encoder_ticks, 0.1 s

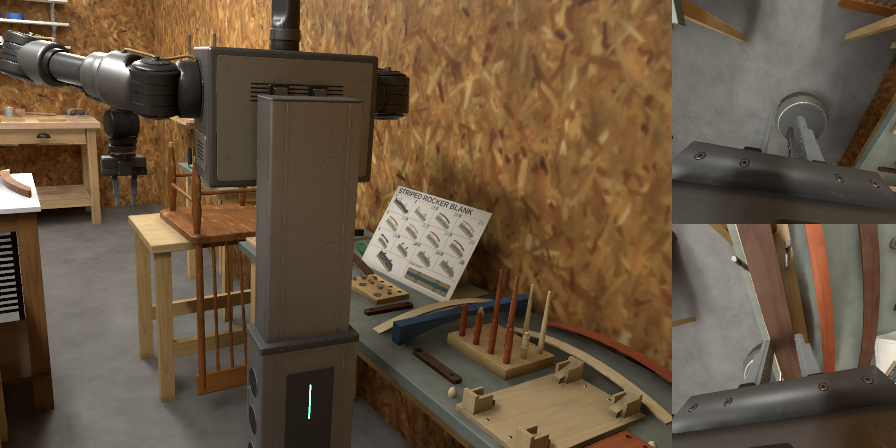R joints 84 19 -112 67 -62 0 -46, 627 -213 176, 10 1 -99, 11 -99 0, 31. L joints 101 45 -115 119 -71 -1 -16, 449 310 282, 0 0 -100, 4 -100 0, 30. Torso joints 895. Base. Camera -1153 388 667, 88 -39 -27, -39 -92 5
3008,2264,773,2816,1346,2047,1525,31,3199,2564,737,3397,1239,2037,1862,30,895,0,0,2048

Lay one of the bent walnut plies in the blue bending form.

2984,2266,770,2813,1373,2025,1521,22,3199,2564,737,3397,1239,2037,1862,30,895,0,0,2048
